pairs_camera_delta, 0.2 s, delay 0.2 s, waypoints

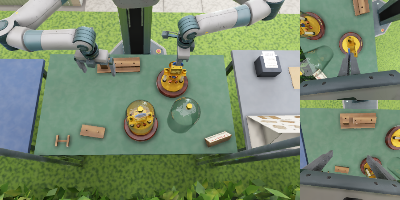R -240 -135 1019, -2 33 95, 99 12 -2, 128. L 140 -184 1052, -2 34 94, 5 -94 34, 5. Base. Camera 1189, 3 -34 -94

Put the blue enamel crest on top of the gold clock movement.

R: position x=+0 y=+0 z=+0 | L: position x=-1 y=+5 z=+13 rotation rx=+0.0 ry=-0.2 rz=-0.2 grip=-5 | base forward=-1 left=-1 turn_left=+0.0
